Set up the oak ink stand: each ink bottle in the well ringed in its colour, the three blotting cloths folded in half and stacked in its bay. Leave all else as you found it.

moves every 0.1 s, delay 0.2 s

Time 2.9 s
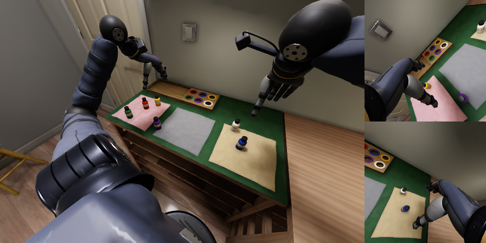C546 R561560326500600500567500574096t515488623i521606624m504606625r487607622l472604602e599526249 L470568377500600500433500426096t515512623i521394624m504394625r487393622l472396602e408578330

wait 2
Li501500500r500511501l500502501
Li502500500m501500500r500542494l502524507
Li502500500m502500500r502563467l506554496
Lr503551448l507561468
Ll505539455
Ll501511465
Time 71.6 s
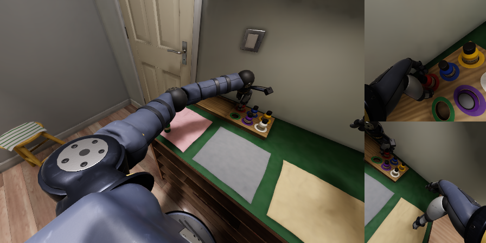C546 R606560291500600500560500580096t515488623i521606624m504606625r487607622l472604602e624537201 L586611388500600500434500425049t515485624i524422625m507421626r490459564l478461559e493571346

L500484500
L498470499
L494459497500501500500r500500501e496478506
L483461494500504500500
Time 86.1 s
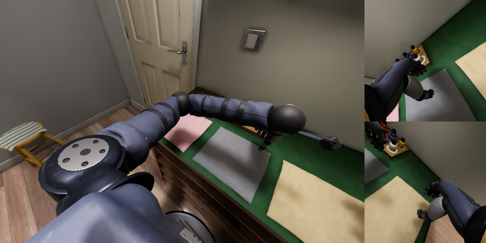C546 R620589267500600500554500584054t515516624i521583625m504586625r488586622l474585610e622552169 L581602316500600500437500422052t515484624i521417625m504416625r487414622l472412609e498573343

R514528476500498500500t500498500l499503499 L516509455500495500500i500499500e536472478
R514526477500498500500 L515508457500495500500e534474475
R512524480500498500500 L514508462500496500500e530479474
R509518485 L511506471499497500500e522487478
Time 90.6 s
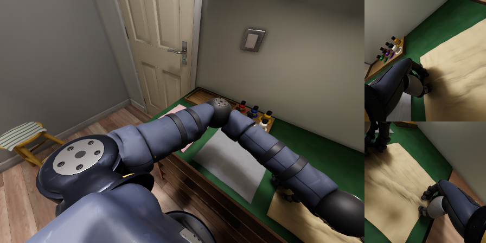C546 R628620245500600500546500589023t516529624i521562626m504571625r488561622l472591609e610557145 L589620279500600500449500414024t515471625i521434626m504431626r487440622l472437609e526566321

R499501496t500503500r500494500 L498501496t500495500m500506500r500506500l500505500
R499501497t500503500r500494500 L498501497t500495499m500506499r500506500l500506500
Rt500503500r500494500 L498501498499499500500t499495499m500507499r500506500l500506500
R500501499500499500500r500494500 L499501499t499496500m500506499r500506500l500506500
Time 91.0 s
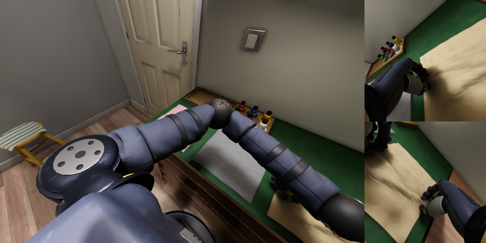C546 R627621244500600500545500589017t515533624i521559626m504571625r488554622l472591609e609557144 L589620278500600500450500413015t516465625i521433626m504437626r487446622l472443609e527566320

Rt500503500 Lm500505500l501505500
Lt500497500m500505500
R500501500t500503500 L500501500500499501500t500495500m500505500
R500501500500499500500t500504500 Lt500495500m500506499
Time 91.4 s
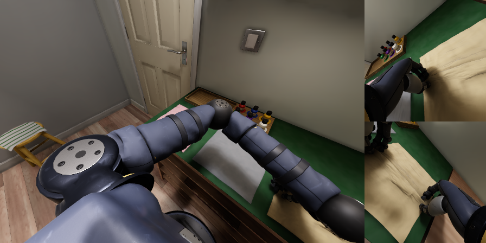C546 R627621244500600500544500590016t515535624i521560626m504571625r488547622l472591609e608556143 L588620278500600500451500413008t515461625i521432626m504444626r487453622l472450610e527566320

Lt500494500m500502499
Rt500505500 Lt500493499
Rt500505500 Lt501494498i500503499m500504498r500494500l500494500
Rt500506499 Lt501489495i499506498m500507497
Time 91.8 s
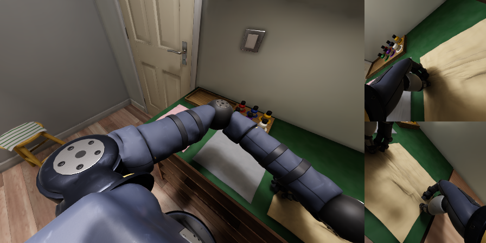C546 R627620244500600500544500590013t515537625i521559626m504571625r488547622l472591609e608556143 L588620278500600500451500413006t515459626i521434626m504444627r487453622l473451610e527566320

Rt500508499 Lt502483493i499509498m500509497
Rt500508497i500497499m500499500r500513500
Rt501514495i500494498m500498500 Lt501485494
Rt501518492i499492497m500496499l500499500
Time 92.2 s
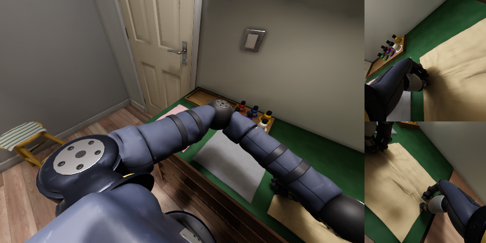C546 R627620243500600500544500590011t515539626i521559625m504571625r488547622l472591609e608556143 L588620278500600500451500413000t516456624i521438625m504445626r487447622l473446609e527566320

Rt501516494 Lm501507497
Rt501514494
R501500501500499500500l500498500
hold
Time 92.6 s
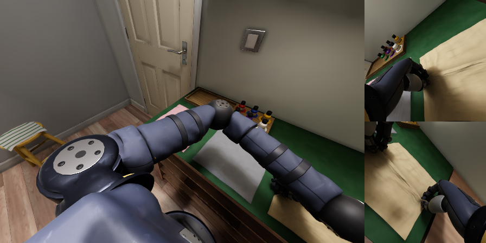C546 R627621244500600500544500590003t515545623i521558625m504568624r488560622l472589609e608556143 L588620278499600500451499413000t516456624i521438625m504445626r487447622l473445610e527566320

hold
Rt502512495l500498500
R500500500500499500500
hold
Rl500498500
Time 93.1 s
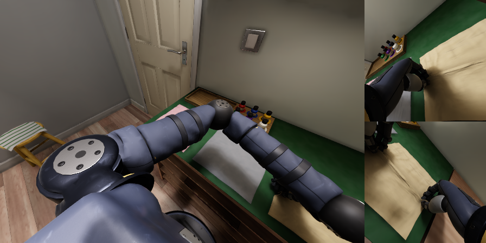C546 R627621244500600500543500590003t514546623i520558625m504567624r488560622l472587609e608556143 L588620278499600500451499413000t516456624i521438625m504445627r487447622l473445610e527566320

hold
hold
R500489500l500499500 L500491501
R500479500l500499500 L500480501
R500476500l500499500 L500476501
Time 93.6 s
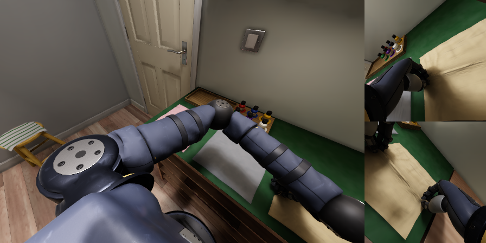C546 R627620244500600500542500591003t514546623i520558625m504567624r488560622l472584609e608556143 L588620278499600500451499413000t516455624i521438625m504445627r487447622l473445610e527566320

R499479500l500499500 L499479500
R500487500l500499500 L500487500
Rl500499500
Rl500498500
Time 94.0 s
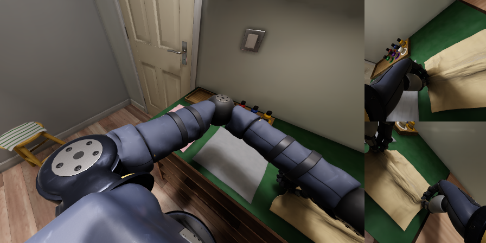C546 R627611244500600500542500591002t514546623i520558625m504567624r488560622l472582609e607556142 L588611278499600500452499413000t517453623i521438625m504446626r487447622l473445610e527562320

hold
hold
R501489502l500498500 L501489501e501484500
R503476504e501498501 L503477503e500468501
R505464506e504500505 L505464506e498457501
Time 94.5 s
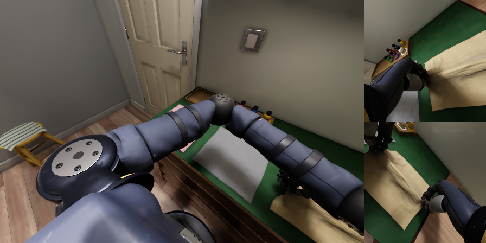C546 R627610244500600500542501591002t514546623i520558625m504567624r488560622l472580609e607555142 L588610278499600500451499413000t517453623i521438625m504446626r487447622l473445610e527562320

R506457507l501498500 L506456508e495452500
R507453509 L508452509e493452498
R508452510 L508452510e491454496
R509453511l500499500 L509453511e491461495
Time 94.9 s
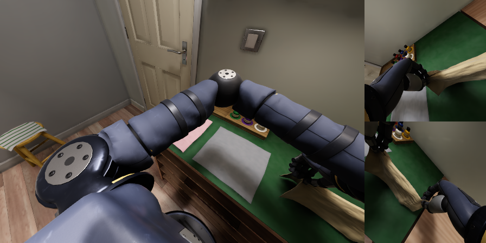C546 R630593246500600500542500591002t514546623i520558625m504567624r488560622l472578609e609555145 L591593281499600500452500413000t517453623i521438625m504446626r487447622l473445610e526544320

R509457511 L509457511e490463493
R507466509l500499500 L507466509500500499500e492471493
R505477506l500499500 L505476506
R503488503 L502488503
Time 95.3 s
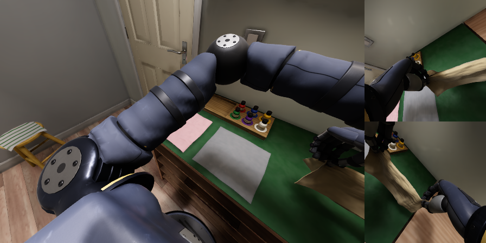C546 R633574251500600500542500591002t514546623i520558625m504567624r488560622l473577609e615553153 L595574285499600500452500412000t517453623i521438625m504446626r487447622l473445610e522526318

Rl500499500
Rl500499500
hold
Rl500499500 L500500500
